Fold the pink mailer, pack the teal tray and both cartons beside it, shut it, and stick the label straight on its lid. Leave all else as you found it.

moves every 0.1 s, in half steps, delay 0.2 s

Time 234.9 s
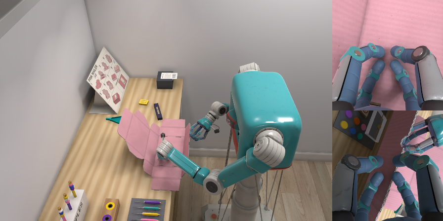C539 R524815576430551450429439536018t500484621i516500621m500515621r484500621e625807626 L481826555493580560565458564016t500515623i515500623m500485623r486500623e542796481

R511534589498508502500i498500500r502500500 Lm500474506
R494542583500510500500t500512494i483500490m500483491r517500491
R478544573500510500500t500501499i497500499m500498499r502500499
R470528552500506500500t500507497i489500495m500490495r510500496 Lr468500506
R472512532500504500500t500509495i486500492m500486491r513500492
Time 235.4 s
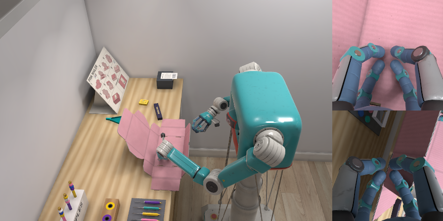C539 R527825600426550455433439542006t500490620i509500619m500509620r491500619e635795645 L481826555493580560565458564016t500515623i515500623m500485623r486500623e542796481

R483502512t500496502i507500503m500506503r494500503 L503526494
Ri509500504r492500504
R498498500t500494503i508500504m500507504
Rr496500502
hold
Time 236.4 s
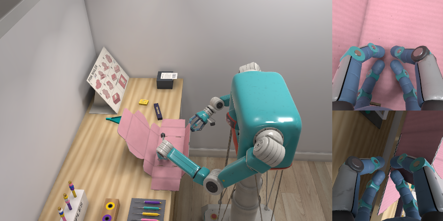C539 R522828605425550457434439544016t500485623i514500623m500515623r485500623e631794650 L481826555493580560565458564016t500515623i515500623m500485623r485500623e542796481

hold
R478490503502492498500e472502517
R459482507502484496500
R450478506504476496500 L501526494
R452478502504470496500 Lm500476506r468500506
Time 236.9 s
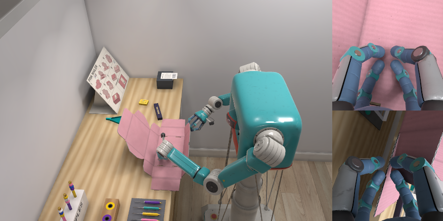C539 R519826606427551454432439541016t500485623i514500623m500514623r485500623e629794651 L481826555493580560565458564017t500515623i515500623m500485623r485500623e542796481

R453478497504466496500
R457482491505466493500
R460484485505468495500
R463484480505466495500m500503501 Lm500477506
R469486477505466495500m500502500 L503526494r469500506
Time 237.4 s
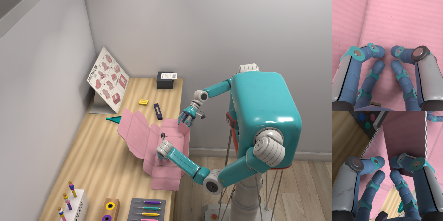C539 R508822605446556437421441517015t500485623i514500623m500513623r485500623e604786668 L481825555493580560565458564017t500515623i515500623m500484624r485500623e542796481

R473488475506466497500m500501500
R478492470504468498500
R482492464505468495500m500499500 Lm500478505
R484494454509468495500i502500501
R491496445512470497500 Lr470500506
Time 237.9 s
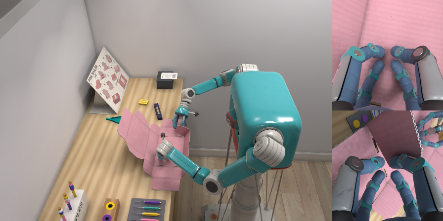C539 R501819597469560426418444488017t500485623i514500623m500515623r485500623e584783670 L481825555493580560565458564017t500515623i515500623m500484624r484500624e542796481

R505502439512474497500
R517508440510478497500i502500501 Lm500479505
R526514447508486499500 L503524494
R528516460506492499500 Lr471500506
R520510478i501500500
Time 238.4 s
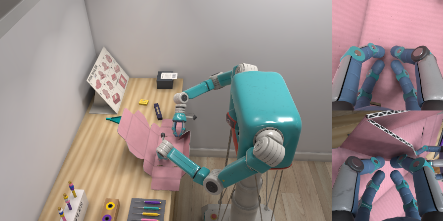C539 R503820582490568428423448462016t500485623i514500623m500515623r485500623e567784664 L481825555493580560565458564017t500515623i515500623m500484624r484500624e542796481

R504500498 Lm500480504r471500505
R486492520498504500500i499500499
R470484540496508500500t500499501
R470484552492514501500 Lm500481505r472500506
R478488555490518501500 L503524494m500482505
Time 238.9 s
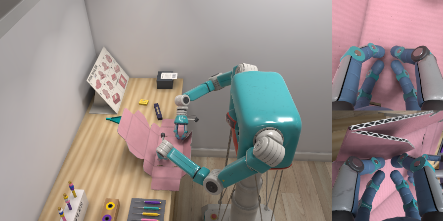C539 R504821581490569428423449461015t500486623i515500623m500514623r485500623e567785663 L481825555493580560565458564018t500515623i515500623m500484623r484500623e542796481

R490494554488522503500
R498498551490526503500
R507500543492528503500 Lm500483505r473500506
R515504541492530503500
R521508538492532503500 Lm500484505
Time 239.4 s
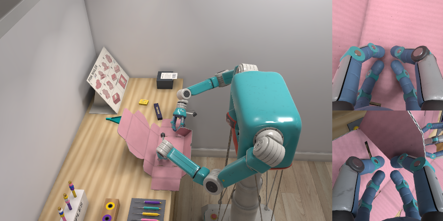C539 R500818595474562426419445482016t500485624i515500623m500514623r485500623e576783668 L481825555493580560565458564018t500515623i515500623m500483623r484500623e542796481

R520508532496530502500
R512502519498518502500 Lr474500506
Lm500485505
hold
hold
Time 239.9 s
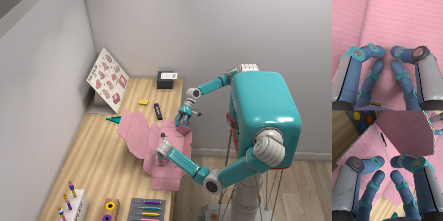C539 R504820603456558432419442504016t500485624i515500623m500514623r485500623e592782672 L481825555493580560565458564018t500515623i515500623m500484624r484500624e542796481

R477490511502498498500 Lm500486505
R452478524505496495500 Lr475500506
R439472531507496495500 Lr475500505
R439472531507496495500 Lm500487504
R437476530505496495500
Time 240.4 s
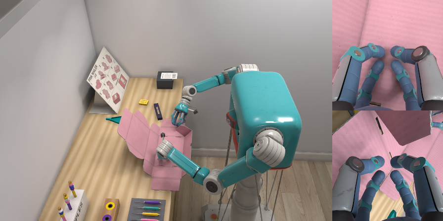C539 R498817607458561432417444501016t500485624i515500623m500514623r485500623e587781672 L481825555493580560565458564017t500515623i515500623m500484624r484500624e542796481

R435484528502496498500 Lr476500505
R431492528500494500500
R431498528498494502500 Lm500488504
R429498527496494502500
R429500527 Lr477500505
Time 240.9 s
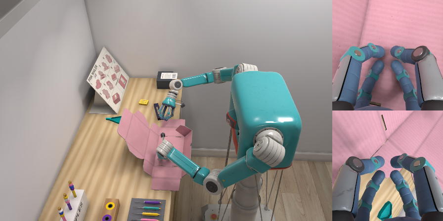C539 R480813615463563432416445495016t500485624i515500623m500514623r485500623e571778670 L481825555493580560565458564017t500515623i515500623m500484624r484500624e542796481

R428504521498496502500 Lm500489504
R429510514496494502500
R430518506496494502500
R437524497496494502500 Lr478500505
R467534478498492500500 Lm500490503
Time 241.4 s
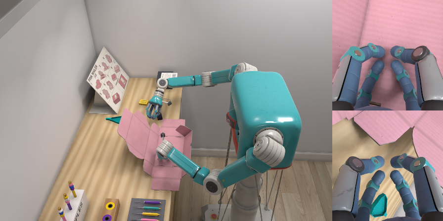C539 R460814620466560428418443492016t500485624i515500623m500514623r485500623e553777660 L481825555493580560565458564017t500515623i515500623m500484624r484500624e542796481

R500544462500492500500
R526540463500492500500
R543528471500494500500 Lm500491504
R556508481502496498500
R567490488504496498500 Lr479500506
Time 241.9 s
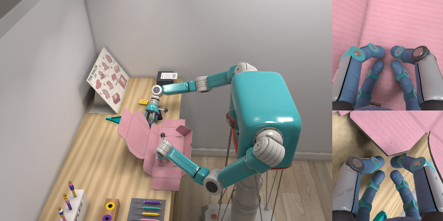C539 R458824612471558424419442487016t500485624i514500623m500514623r485500623e544779650 L481825555493580560565458564018t500515623i515500623m500484623r484500623e542796481

R564476482506498499500i501500501 Lm500492503
R557470471504498500500e549496541
R547472456502496498500i502500501
R533478442 Lr480500505
R518486431500504500500 Lm500493503
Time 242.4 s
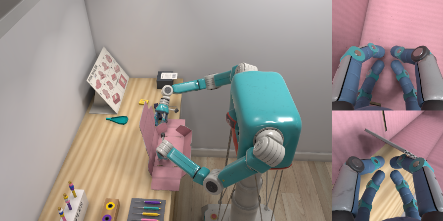C539 R475820606474561425419444483016t500485624i513500623m500514623r485500623e559782660 L481825555493580560565458564017t500515623i515500623m500484624r484500624e542796481

R502494429500510500500i503500501
R486502431500514500500
R472512435502518500500i501500500 Lm500494503
R466520448504520500500i499500500m500502501 Lr481500505
R466524464504520498500
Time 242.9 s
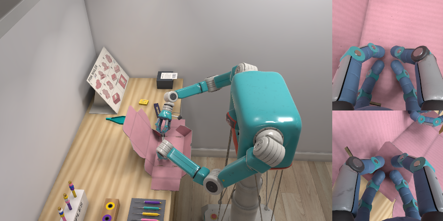C539 R476818588468562428417445489015t500485624i516500624m500513623r485500623e559785658 L481825555493580560565458564017t500515623i515500623m500484624r484500623e542796481

R480516482502514498500m500501500
R496502498500504500500 Lm500495502
R514488518498490502500r499500501
R529476539496480502500 Lr482500505
R532476551496478500500r499500501
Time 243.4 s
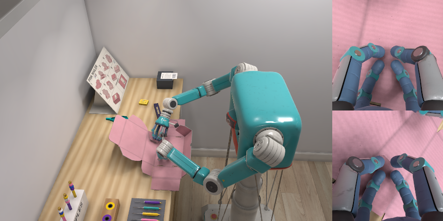C539 R472822582462563433416445496017t500485624i515500624m500515623r486500622e556787652 L481825555493580560565458564017t500515623i515500623m500484624r484500623e542796481

R526482553498480500500r499500501
R516490552500484500500 Lm500495502
R506496552500490500500
R497504547500494500500r500500499 Lm500496502r482500505
R489508546
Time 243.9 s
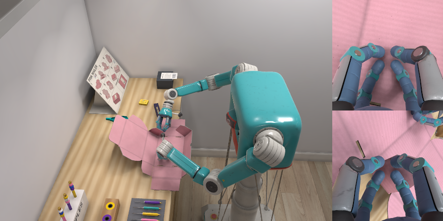C539 R479817595473562426419444483017t500485624i515500624m500515623r485500624e560783660 L481826555493580560565458564017t500515623i515500623m500484623r485500623e542796481

R482510548
R479512547 Lr482500505
R487508528
Lm500496502
R498498500500502500500
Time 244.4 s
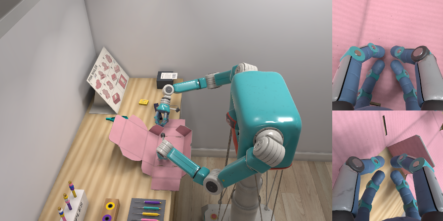C539 R475820608474562425419444482017t500485624i515500624m500515623r485500623e560782661 L481826555493580560565458564016t500515623i515500623m500485623r485500623e542796481

Lr483500505
R502498502500502498500 L503520494
R516488502499512490500 L505498489
R533478504500522482500 L506474481
R543472505500526480500 L508448469499504506500m500498501
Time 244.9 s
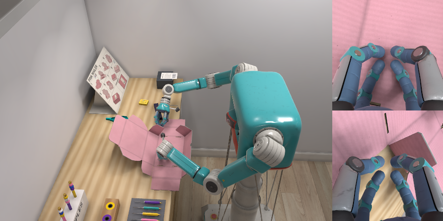C539 R476820609474562426418446484017t500485624i515500624m500515623r485500623e560781662 L481826555494580559565458564016t500515623i515500623m500485623r485500623e542796481

R545470503499528478500 L511432456499508512500m500502499r501500500
R540472499499528478500 L512428446500510516500m500503498r512500496
R534472496499528478500 L511428442500512516500m500503498r514500496
R527474493497528478500 L516444446500514516500r510500497
R521476489497528478500 L519462455498514518500
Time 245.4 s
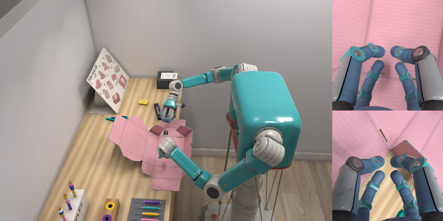C539 R486813609469567433407463507017t500485624i515500624m500515623r485500623e570777670 L484810543490580559572465560017t500515623i515500623m500484624r478500626e542797474

R515478488497528478500 L522478465496516521500r503500499
R509478487495528478500 L523484469497520525500
R504478483495528478500 L525490471497522527500
R504478479495528478500e482486502 L527494469497522527500
R504478479495528478500e482488500 L528494468497520527500
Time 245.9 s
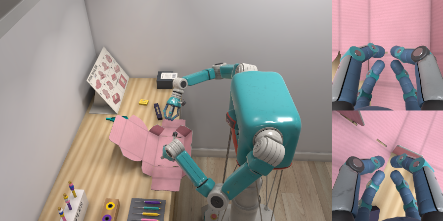C539 R490807607466573440407484533017t500485624i515500624m500515623r485500623e572772674 L489802532482579559586483548016t500515623i515500623m500485623r485500624e544798462

R502478480497530478500 L528494468497520527500
R502480480497528478500 L529494470497520527500
R502480480495528478500 L529496470495522527500
R501484478495528478500 L529498472497522527500
R501488476495528478500 L533500476497520527500
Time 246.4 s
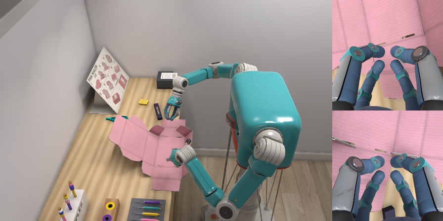C539 R490802601467578447418504557017t500485624i515500624m500515623r485500623e566770673 L496801523474575561595508531016t500515623i515500623m500485623r485500623e552801450

R499488472496530480500 L544506479497514527500
R498492470494532485500 L554514482497510529500
R498496468492532485500 L567520486496508531500
R498500466492532485500 L572524492496508531500
R496502464494532487500 L566530494498508532500
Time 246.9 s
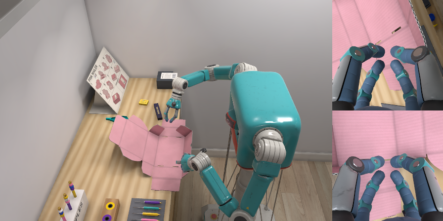C539 R490800594467581452439521577017t500485624i515500624m500515623r485500623e560772669 L507804517463568563592535516016t500515623i515500623m500485623r485500623e566803438

R496506462494532487500 L556538493498508532500
R496506464492532487500 L531556492503506522500
R494506466492532487500 L509576493507504511500
R494510466494532485500 L491590495509504507500
R494514466494530487500 L481586494509504507500
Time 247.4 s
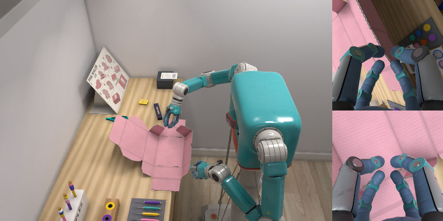C539 R489801584464583457469533589017t500485624i515500624m500515623r485500623e553777660 L520816515450558565581558511016t500515623i515500623m500485623r485500623e593804430

R489526461495524493500 L473556495507502505500
R487540455498516496500 L472520499504500502500
R487552459500512498500 L482502502502500500500
R490556467500508500500
R494554481
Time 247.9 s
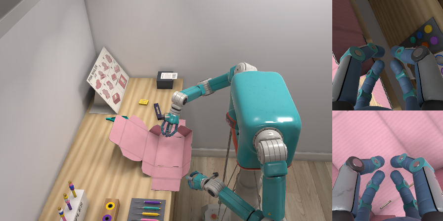C539 R486809573463585462492538592017t500485624i515500624m500515623r485500623e549784649 L514831515449552569579561513016t500515623i515500623m500485623r485500623e594802427

R497548492e511514493
R500546498e512512497
R502540500500502500500e514512496
R502522500
R502504500
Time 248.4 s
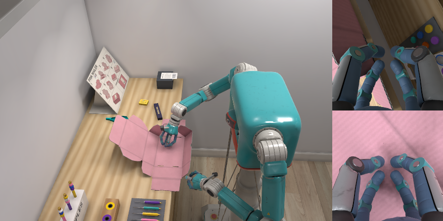C539 R484824569462585463495538592017t500485624i515500624m500515623r485500623e551790644 L514831515449552569579561513016t500515623i515500623m500485623r485500623e593802427

hold
hold
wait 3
R502496502
hold
R502496500
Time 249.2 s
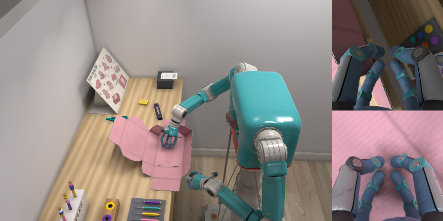C539 R484826569462585463495538592017t500485624i515500624m500515623r485500623e552791643 L514831515449552569579561513016t500515623i515500623m500485623r485500623e593802427

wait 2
R500500500
R500506500
R502510500
R502514500r500500501
R502516500m500501501
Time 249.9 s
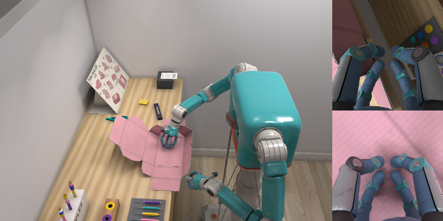C539 R484826569461585463495538592016t500485624i515500624m500514622r486500622e552791643 L514831515449552569579561513016t500515623i515500623m500485623r485500623e593802427

R500516502
R500516502m500504503r496500503
Rm500505503r494500503
Rm500507504r493500504
Rm500508504r492500504
Rm500509504r491500504
R500518502m500510505r490500505 L490488499502502500500
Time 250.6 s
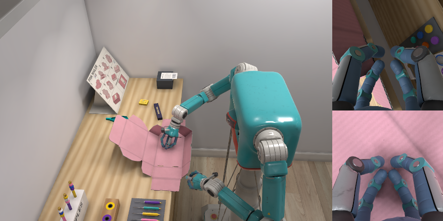C539 R485827569461584463495538592012t500485624i515500624m500510621r490500621e553791643 L515831515449552569579561513016t500515623i515500623m500485623r485500623e593802427

R500520502m500511505r489500505 L472470499502504502500
Rm500512505r488500505 L456460503498512500500
Rm500513506r487500506 L446458506496524496500
Rm500514506r485500506 L447462512494530497500
R500522502m500515506 L452464522492530497500
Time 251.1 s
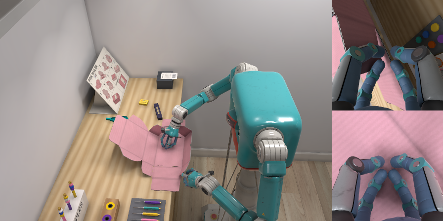C539 R484827569461584463495538592012t500485624i515500624m500510621r490500621e553792643 L508825515454552572579561507015t500515623i515500623m500486623r485500623e585800424

Rm500516506r483500506 L459468531491530495500m500499501
Rm500517506r482500506 L468476534491532495500
Rm500518507 L476482537492532497500
Rm500519507r480500507 L481484545492532499500m500498501
Rm500520507r479500507 L490488550492532499500
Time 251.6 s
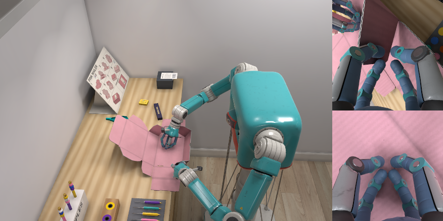C539 R484827569461584463495538592012t500485624i515500624m500510621r490500621e553792643 L498817523479558578579558478015t500515623i515500623m500487623r485500623e555788423

Rm500521507r478500507 L501494556490530497500i501500501
Rm500522507r477500507 L511502561488528497500
Rm500523507r476500507 L523510560486524500500
Rm500524507r475500507 L532516551488518501500i502500501
Rm500525508 L535522538492510501500
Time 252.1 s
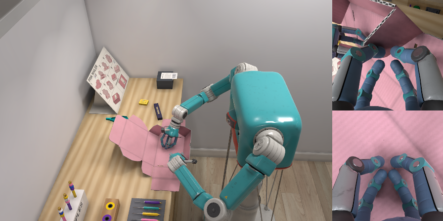C539 R484827569461584463495538592012t500485624i515500624m500510621r490500621e553792643 L499816538502566575569553451016t500515623i513500623m500485623r485500623e538783435

Rm500526508r474500508 L525518523496504500500
Rr473500508 L511508511
Rm500527508 L493496495502498500500i499500500
Rm500528507r472500507 L473482475504496500500t500501501
R502522502r472500507 L463476462506490499500
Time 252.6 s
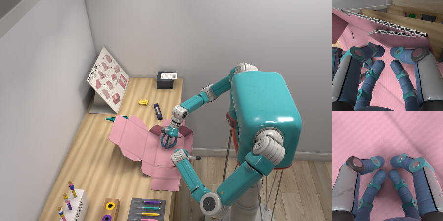C539 R484827569461584463495538592013t500485624i515500624m500511622r489500622e553792643 L506820545507570571565551444015t500514623i515500623m500485623r485500623e535785442

Rm500529507r471500507 L465480456510484499500
Rm500529507r471500507 L474486453512482499500t500501500
Rm500529507r471500507 L484492452510480501500i501500500
Rm500529507r471500507 L493498455510476501500t500500499
Rr470500507 L499502458508474501500
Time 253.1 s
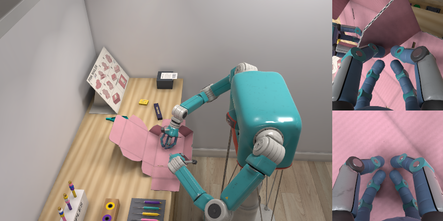C539 R484827569461584463495538592015t500485624i515500624m500513622r487500622e553792643 L498815534498564577572555457017t500515624i514500623m500485623r485500623e539784434

Rm500530507 L505508459508476501500
L509510459508476501500
Rm500530507r470500507 L510508467504480502500
Rm500531507r469500507 L504504485502490500500
R502524504
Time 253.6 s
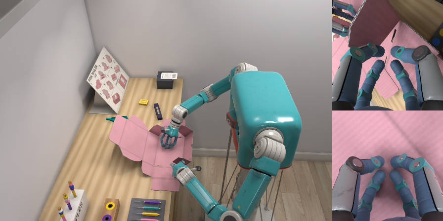C539 R484826569460584463494539592015t500485624i515500624m500513623r486500623e553792643 L498817522478558579579558479017t500515623i515500623m500485623r485500623e552787423

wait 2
R502524504
Rm500530506r470500506
Rm500530505
L496500500
R504524504
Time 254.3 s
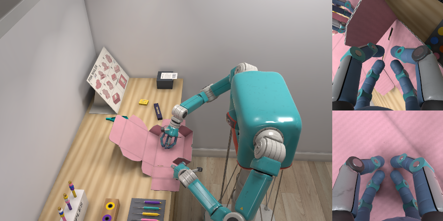C539 R484826569460584463494539592017t500485624i515500624m500515624r485500624e552791643 L499817521477558578579558481017t500515623i515500623m500485623r485500623e555787421

Rr471500505
R505524505
Rm500527505 L496496500498498500500
Rr473500505 L473490497496494498500
Rm500526505 L449482492496488498500
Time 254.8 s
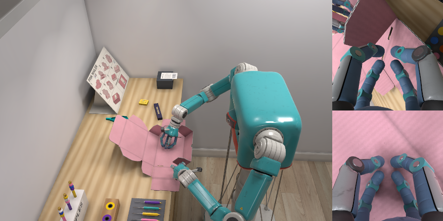C539 R484826569460584462494539592019t500485624i515500624m500517624r483500624e552791643 L498818521477558578579558481017t500515623i515500623m500485623r485500623e555787422

Rm500525505r474500505 L434478490494484499500
L432478488492484497500
Rm500524505r475500505 L428478488494486497500
L428484490496488498500
Rm500523505r476500505 L429490492498492500500
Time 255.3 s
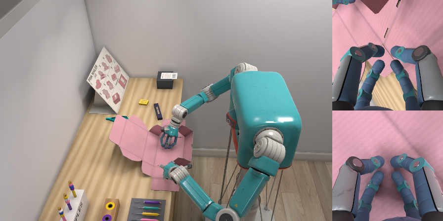C539 R484826569460584462494539592019t500485624i515500624m500517624r483500624e552791643 L483813518469562572582555488017t500515623i515500623m500485623r485500623e548785424

L427496493500494502500
Rm500522505r477500505 L427498493502494502500
L427498493502496502500
Rm500521505 L427498493502496502500
Rr478500505 L427500497502496502500
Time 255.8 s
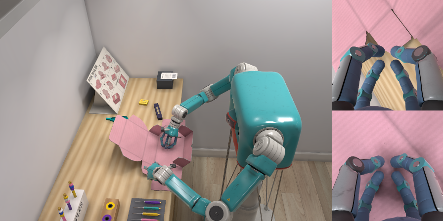C539 R484826569460584462494539592019t500485624i515500624m500517624r483500624e552791643 L463812515464562569583555493017t500515623i515500623m500485623r485500623e538781431

L426508503502498502500
Rm500520505r479500505 L428514508504502502500
L440524519504506502500
Rm500519505r480500505 L457534529502508502500
L484542538500510502500
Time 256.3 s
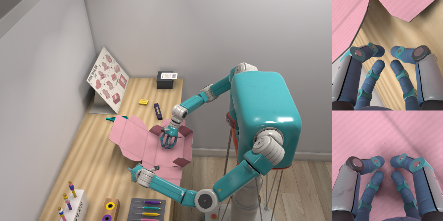C539 R484826569460584462494539592019t500485624i515500624m500517624r483500624e552791643 L443814516463559572582557495017t500515623i515500623m500485623r485500623e528778444

Rm500518505r481500505 L511544539500510502500
L539530524500508500500
Rm500517505 L561514503498506498500
Rr482500505 L572500492498508498500e536524433
Rm500516506 L572490492498514498500
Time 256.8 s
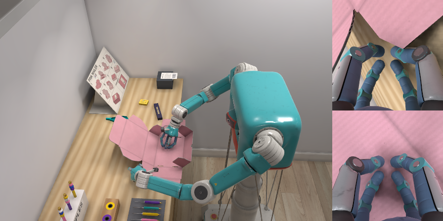C539 R484826569460584462494539592019t500485624i515500624m500517624r483500624e552791643 L446824525469558575581557489017t500515623i515500623m500485623r485500623e526779456

Rr483500505 L573486503494522497500
R498524504502500498500m500515506r484500505 L565478519494526497500
R498524502m500515505r485500505 L559480539496528496500t500499501i507500504
R498522502m500515504r486500504 L549484553498526498500i507500504
Rm500514504 L530482565i506500502
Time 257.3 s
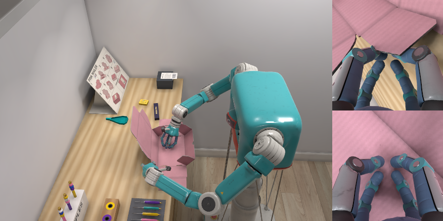C539 R485826569461584463494538592018t500485624i515500624m500516625r482500624e552791643 L463817525482561577579556474017t500515623i511500622m500485623r485500623e532782443

Rr487500504 L517488575500502500500
Rr488500504 L508500582498490500500i509500503
Rm500513503r489500504 L496514583498482500500i515500507
Rm500512503 L489526576498480498500i521500509m500502499
Rm500510503r490500504 L489532560496480498500i525500512
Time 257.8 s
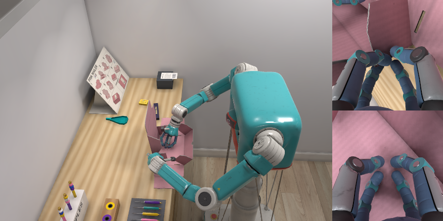C539 R484826570461584464495537593020t500485624i515500624m500518625r482500624e552791644 L469816541484562577578556471019t500514624i501500615m500482624r485500623e530782449

Rm500509503r491500503 L495522541i520500507m500506498
Rm500508503 L497504510m500505498r504500498
Rr492500503 L506486485502508500500i505500501m500506498r504500498
Rm500506503 L514472462502518500500t500500499i495500498
Rm500506503r493500503 L512468446502520502500i490500497m500505498
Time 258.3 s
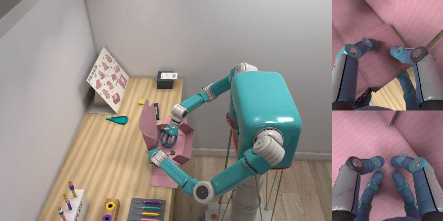C539 R484826570461584464494537593021t500485624i515500624m500519624r482500624e552791644 L467820549478563575580555478017t500514624i527500627m500484623r483500624e529784458

Rm500506503 L509474441502520500500i489500497r505500498
Rm500505503r494500503 L501486443500512500500i490500497
L492496449500506500500r500500501
Rm500504502r495500502 L484504452500500500500m500499501r499500501
Rm500504502 L481510456500494498500i499500500m500497502r498500501
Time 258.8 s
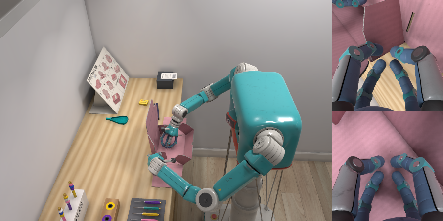C539 R485826569461584463494538592019t500485624i515500624m500517624r483500624e552791643 L470815535489561578576557467013t500514623i516500624m500488622r487500622e530782447

Rr495500503 L477516456500490498500m500497501r499500500e506496481
Rm500504502r495500502 L473518459500490500500
L481512474498492500500
R500522500r495500502
Rr495500503 L500498500500500500500
